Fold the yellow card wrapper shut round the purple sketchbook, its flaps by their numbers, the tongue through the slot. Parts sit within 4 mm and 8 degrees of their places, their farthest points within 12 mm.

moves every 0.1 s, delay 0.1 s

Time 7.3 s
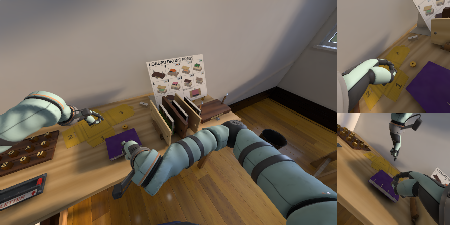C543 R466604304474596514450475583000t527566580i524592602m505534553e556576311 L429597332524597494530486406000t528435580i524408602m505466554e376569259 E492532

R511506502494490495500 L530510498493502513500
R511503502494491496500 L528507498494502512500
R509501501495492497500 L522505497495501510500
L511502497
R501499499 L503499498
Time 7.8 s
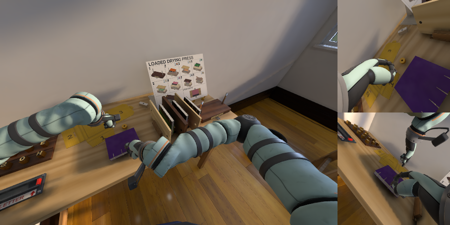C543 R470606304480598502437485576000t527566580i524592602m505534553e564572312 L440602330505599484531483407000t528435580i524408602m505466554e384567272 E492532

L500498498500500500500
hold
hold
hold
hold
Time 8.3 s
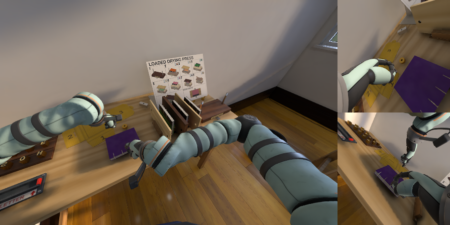C543 R470607305480598502437486576000t527566580i524592602m505534553e564572312 L440602330505599484531483407000t528435580i524408602m505466554e385567272 E492532

R501498498
R501497498 L502497498
hold
hold
hold
R501504499 L501504500
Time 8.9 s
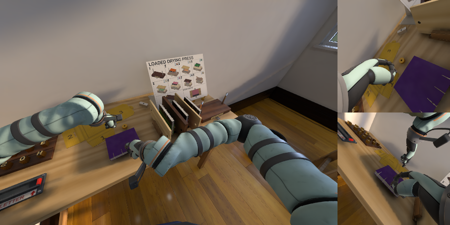C543 R470606304480598502437485576000t527566580i524592602m505534553e564572312 L440602330505599484531483407000t528435580i524408602m505466554e385567272 E492532

R501510500 L501510500e503513499
R501513500 L501513500
R501512499 L501512499
R501507499 L501507499500500500500
hold
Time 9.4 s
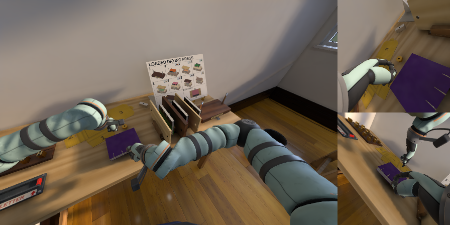C543 R471613305480598502437486576000t527566580i524592602m505534553e565577310 L441608330506598484531483407000t528435580i524408602m505466554e386572272 E492532

hold
hold
R501507499 L501504499
R502516498 L501511498
R502519498 L501515498
R501519500 L502514499
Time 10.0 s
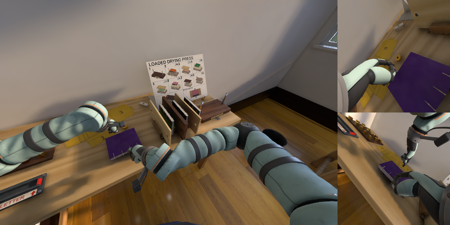C543 R471618304480598502437486576000t527566580i524592602m505534553e566581309 L441612330506598484531483407000t528435580i524408602m505466554e386575271 E492532

R499515502 L502510497
R498509503 L503506495
R498504505 L504503493
R497500505 L504500492
R497498505e497494503 L504498494
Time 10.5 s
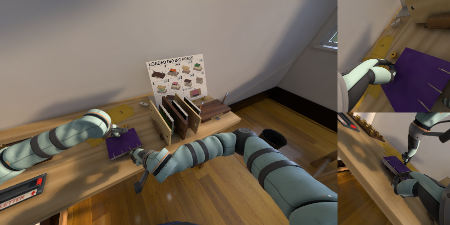C543 R470624307480598502437486576000t527566580i524592602m505534553e566584307 L442617328505598484531483407000t528435580i524408602m505466554e386577270 E492532

R498498503 L503498495
L503498496i500502501
R500499501
Li501504502
Ri500504499 Li501505502
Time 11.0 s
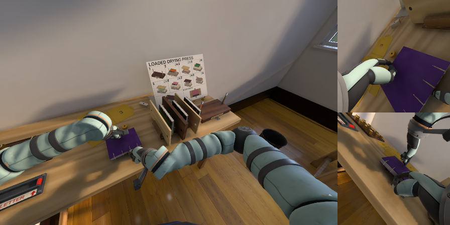C543 R469624308480598502437485576000t527566580i524589603m505534553e565583308 L443616327506599484532483407000t528435580i524403600m505466554e386577270 E492532

R500498500i500505498 Li501506502
R501495500500500499500i500506498 L501496499i501507503
R501492500i500507498 L501492499i501507503
R502488501 L503488499i501507503
R504486502i500508497 L506486500i501508503
R508483504i500509496 L509483502
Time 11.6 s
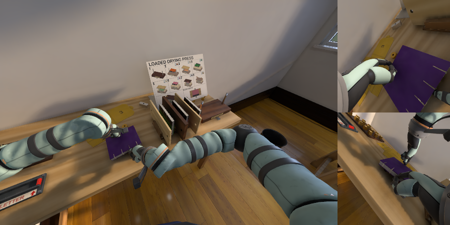C543 R470620308481598502436486576000t527566580i524588604m505534553e566580309 L443613327506599484532483407000t528435580i524405601m505466554e386574271 E492532

R511480505i501510496 L512480504
R514477508i501510496 L516479506i501508503
R516477509i501509496 L518478507
R517477509 L519478507
R517479509 L519480507e516492516
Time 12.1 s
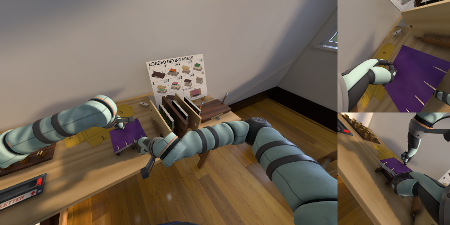C543 R477610312481598502436486576000t527566580i524589603m505534553e574572310 L451602331505598484532483407000t528435580i525405601m505466554e392567279 E492532

R516481509i501511495 L518482506i500509503
R515484508 L517485505
R509489505i501512495 L511491502
Ri501513495 Li500509503
Ri501513494 L502497498i500510503
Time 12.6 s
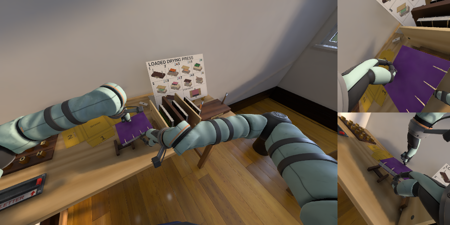C543 R483604315480598502436486576000t527566580i524590603m505534553e580567309 L456597334505599484532483407000t528435580i524405601m505466554e397564284 E492532

Ri501513494 Li501511503
hold
Li501512503
Ri501513494 Li501513503
Ri501514494 B500500501
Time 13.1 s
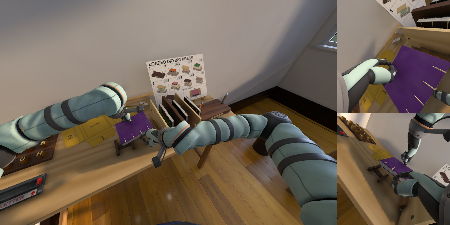C543 R483604315481598502436486576000t527566580i524590603m505534553e580566309 L457596335505599484532483407000t528435580i524406601m505466554e397564284 E492532

Ri501514493 B501501503
B502501505
Ri501514493 B503501508
Ri501514493 Li502513504 B504502510
B505503512
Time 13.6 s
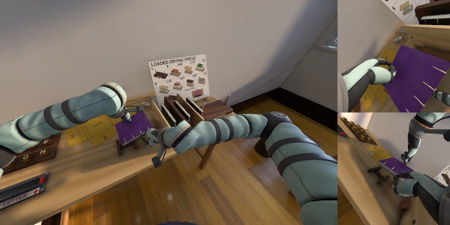C543 R483604315480598502436486576000t527566580i524592602m505534553e580566310 L456596335505599484532483407000t528435580i524406600m505466554e397564284 E492532

Ri501514492 B506503513
Ri501514493 Li501514504 B506503515
Ri501514493 L502499497 B506503516
B506503516
Li501515505 B507503516
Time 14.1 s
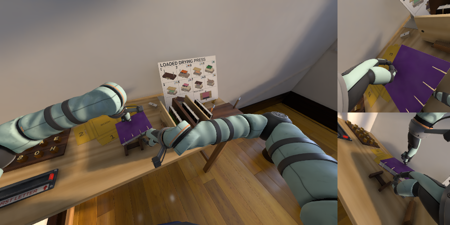C543 R483604315481598502436486576000t527566580i524592602m505534553e580566309 L456596335505599484532483407000t528435580i525405601m505466554e397564284 E492532

Ri501514493 B507504517
Li500516505 B506504516
Li500517505 B506503515
B506503514
Li500517504 B505502513
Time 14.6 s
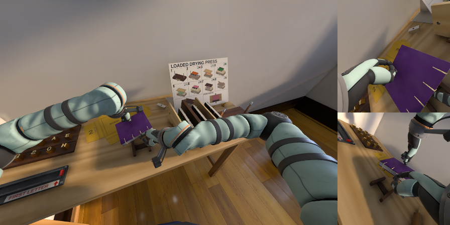C543 R483604315481598502436486576000t527566580i524591602m505534553e580566309 L456596335505599484532483407000t528435580i524406602m505466554e397564284 E492532

Li500517504 B504502510
Ri500515492 B503502508
B502501506
B502501504
Ri501517491
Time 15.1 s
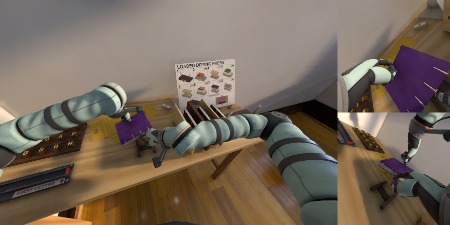C543 R483604315481598502436486576000t527566580i524590602m505534553e581566310 L456596335505599484532483407000t528435580i524408602m505466554e397564284 E492532

B501500502
B501500504
B502501506
B503502508
B504502511
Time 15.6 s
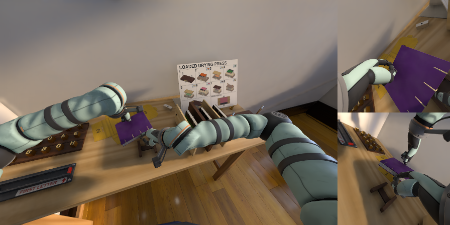C543 R483604315480598502436486576000t527566580i524591602m505534553e580567310 L456596335505599484533483407000t528435580i524408602m505466554e397564284 E492532

B505503513
B506503515
Li501517504 B507503516
Ri501517491 B507503516
B506504516
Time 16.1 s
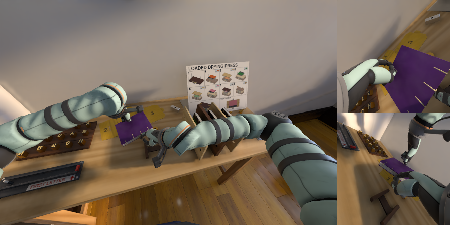C543 R483604315481598502436486576000t527566580i524591602m505534553e580567309 L456596335505599484533483407000t528435580i524408602m505466554e397564284 E492532

B506504516
B506503516
B506503515
B506503513
Li502517504 B505502511
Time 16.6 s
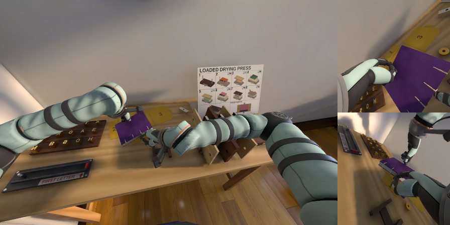C543 R483604315481598502436486576000t527566580i524591602m505534553e580567309 L456596335505599484533483407000t528435580i524408602m505466554e397564284 E492532

Ri501517491 B504502510
B503502508
Li501517504 B502501505
Ri502518491
B500500501
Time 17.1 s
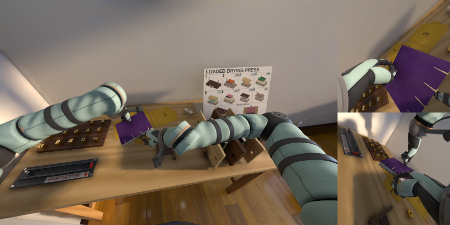C543 R483604315481598502436486576000t527566580i524592602m505534553e581566309 L456596335505599484533483407000t528435580i525407602m505466554e397564284 E492532

Li500517504 B501500503
B502501506
Ri500516491 B503502508
B504502510
B505502512
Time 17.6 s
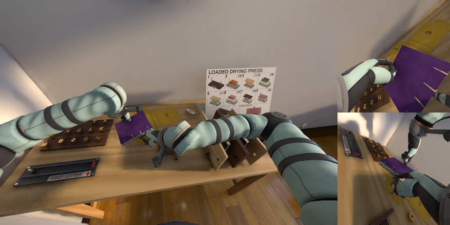C543 R483604315481598502436486576000t527566580i525592603m505534553e580567310 L456596335505599484533483407000t528435580i524407602m505466554e397564284 E492532

Ri500516491 B506503514
B506503515
Ri500516491 B506503516
Li500518504 B506504516
Ri500516490 B507504516
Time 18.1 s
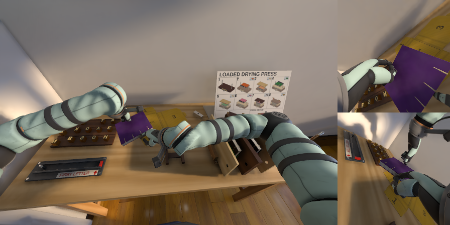C543 R483604315481598502436486576000t527566580i524591603m505534553e580567309 L456596335505599484533483407000t528435580i524407602m505466554e397564284 E492532

Ri500517490 B507503516
Ri500519489 B506503516
Ri501520489 B506503515
B505503513
B504502511
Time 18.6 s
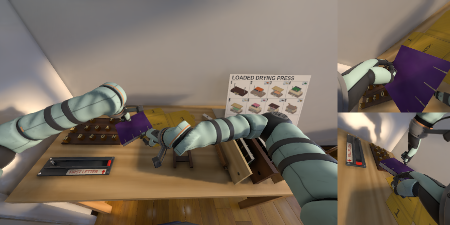C543 R483604315481598502436486576000t527566580i523592602m505534553e580566309 L456596335505599484533483407000t528435580i524408602m505466554e397564284 E492532

Ri502519489 B503502509
B503501507
hold
B501500501
B501501502
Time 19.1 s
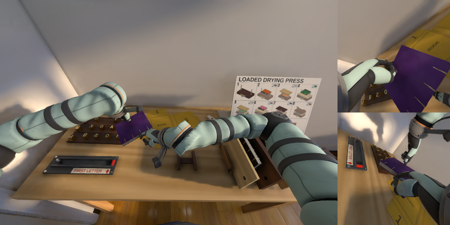C543 R483604315481598502436486576000t527566580i524592602m505534553e581567309 L456596335505599484533483407000t528435580i524408602m505466554e397564284 E492532

B502501504
Li501518504 B502501507
B503502509
B505503511
Ri501518490 B506503513
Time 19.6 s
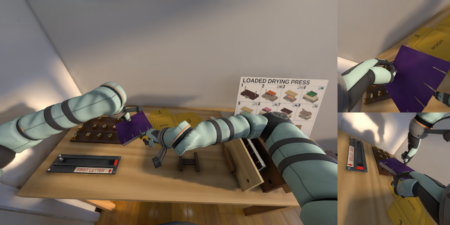C543 R483604315480598502436486576000t527566580i524592602m505534553e580567310 L456596335505599484533483407000t528435580i524408602m505466554e397564284 E492532

B506503515
B506503516
B506503517
B506503516
B506503515
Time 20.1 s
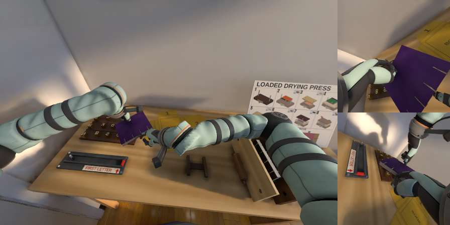C543 R483604315481598502436486576000t527566580i524593602m505534553e581567309 L456596335505599484533483407000t528435580i524408602m505466554e397564284 E492532

Li502518504 B506503515
Ri501517491 B506503513
B505503511
B503502509
Ri501518490 B502501506
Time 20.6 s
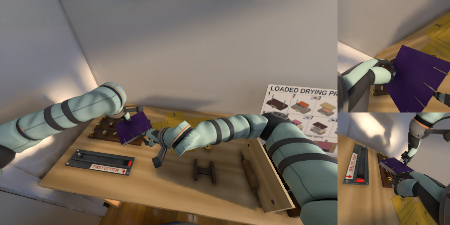C543 R483604315481598501436486576000t527566580i524592602m505534553e581566309 L456596335505599484533483407000t528435580i525408602m505466554e397563284 E492532

hold
Ri501519489
Ri501518489 Li500518504
hold
hold
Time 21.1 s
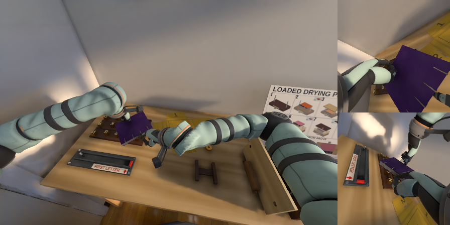C543 R483604315481598502436486576000t527566580i524592602m505534553e580567309 L456596335505599484533483407000t528435580i525408602m505466554e397564284 E492532

hold
R506499505i501518489 L507501497
R514501508500500500500 L512503498
R519501509500499500500i501518490 L516504498500503500500
R520502510500498500500i501517491 L517505498
